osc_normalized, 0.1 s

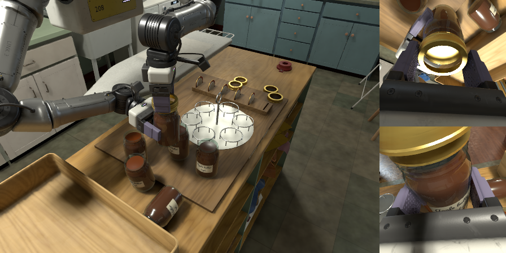R 463 -212 199, 99 -5 -15, -5 -100 0, 72. L 464 -213 291, 0 0 -100, 50 -87 0, 69. Base. Camera 837 -653 658, -43 65 -62, 83 56 0

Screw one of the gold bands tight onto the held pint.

[0.000, 0.000, 0.000, 0.000, 0.000, 0.000, -0.28, -0.001, 0.000, -0.027, 0.000, 0.000, 0.000, -0.20, 0.000, 0.000, 0.000]
